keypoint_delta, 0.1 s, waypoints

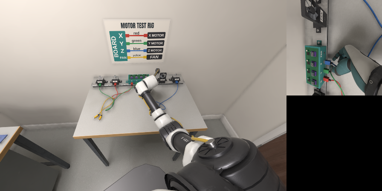R 5 594 668, -60 43 67, 61 79 5, 8, tips 15 30 124, 15 64 125, 6 43 74, -10 40 66, -21 39 60. Base. Head -34 45. Camera 631, 1 72 69, 100 -2 0

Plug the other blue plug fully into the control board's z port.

R500501502500498500499498500t500500500i500500501m500500500r500500500l500500500 B500499500 E499500
